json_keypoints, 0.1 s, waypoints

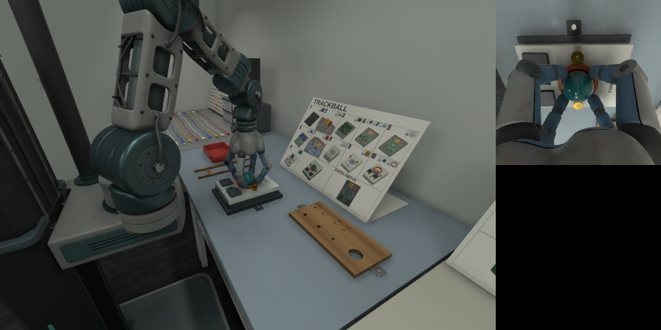R 384 0 868, 0 0 -100, 71 -70 0, 55, tips 0 -36 157, 36 0 158, 0 37 157, -37 0 158. Base. Camera 122 -572 1224, 37 81 -45, 90 -43 -2
{"arm": {"points": [383.2, -0.1, 988.3, 357.1, 26.1, 868.3, 410.2, -26.1, 868.4], "thumb": [0.0, -36.3, 157.4], "index": [36.1, 0.0, 157.6], "middle": [0.0, 37.2, 157.5], "ring": [-36.7, 0.0, 158.4]}, "base": [0.0, 0.0, 0.000]}

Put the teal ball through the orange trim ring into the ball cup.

{"arm": {"points": [383.6, -0.2, 989.0, 352.6, 30.4, 868.9, 415.2, -31.0, 869.1], "thumb": [0.0, -44.2, 157.4], "index": [44.1, 0.0, 157.7], "middle": [0.0, 44.0, 157.5], "ring": [-45.0, 0.0, 157.8]}, "base": [0.7, 0.0, 0.000]}
